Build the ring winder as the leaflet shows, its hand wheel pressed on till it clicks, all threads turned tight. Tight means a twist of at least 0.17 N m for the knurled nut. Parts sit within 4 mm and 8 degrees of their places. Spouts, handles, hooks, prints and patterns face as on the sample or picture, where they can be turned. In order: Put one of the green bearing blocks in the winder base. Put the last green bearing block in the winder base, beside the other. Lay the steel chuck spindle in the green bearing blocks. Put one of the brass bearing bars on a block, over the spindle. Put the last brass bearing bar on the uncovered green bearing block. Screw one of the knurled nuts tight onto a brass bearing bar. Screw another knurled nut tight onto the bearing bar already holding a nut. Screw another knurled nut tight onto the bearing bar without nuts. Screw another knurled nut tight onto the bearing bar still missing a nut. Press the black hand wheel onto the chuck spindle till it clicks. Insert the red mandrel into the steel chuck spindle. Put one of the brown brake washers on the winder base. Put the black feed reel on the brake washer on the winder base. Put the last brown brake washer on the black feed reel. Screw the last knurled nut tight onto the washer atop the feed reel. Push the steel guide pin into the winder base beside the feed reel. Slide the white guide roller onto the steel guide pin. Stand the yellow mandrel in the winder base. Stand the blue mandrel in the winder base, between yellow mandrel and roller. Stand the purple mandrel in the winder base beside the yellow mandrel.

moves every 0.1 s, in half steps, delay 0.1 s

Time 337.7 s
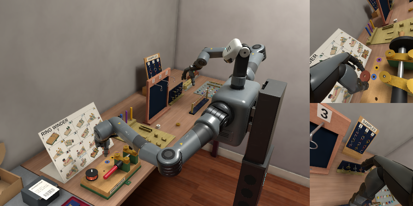C528 R568716739499600500449500586096t517489622i529604624m506605625r487540567e660643685 L445735555500600501534501406019t517478624i526431625m506455564r486457557e523688479

L452492405
L456506416
L464518432e491502508
L479526461t501492498e492502507
L494528488t501493499
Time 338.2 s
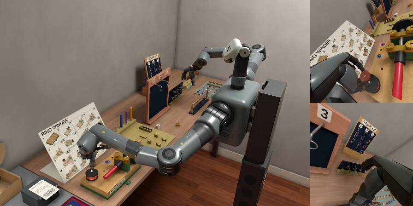C528 R568716739499600500449500586096t517489622i529604624m506605625r487540567e660643685 L434737532500600501534501406019t517478624i526431625m506455564r486457557e523686479

L500516500
hold
Lr500501501
hold
hold
hold
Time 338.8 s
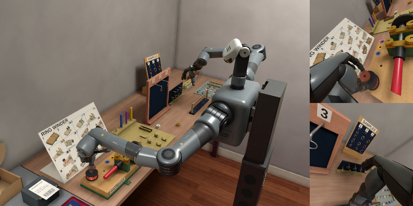C528 R568716739499600500449500586096t517489622i529604624m506605625r487540567e660643685 L433740532500600500534500406019t517478624i526431625m506455564r487458557e522687479

L500500500
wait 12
L500502500
L499506502
L499510502
L499512502
L500510500
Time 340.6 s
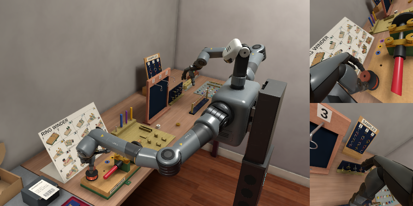C528 R568716739499600500449500586096t517489622i529604624m506605625r487540567e660643685 L433742532500600500534500406019t517478624i526431625m506455564r487458557e522688480

L500510500
L500512500
L500510500
L500510500
L501512498
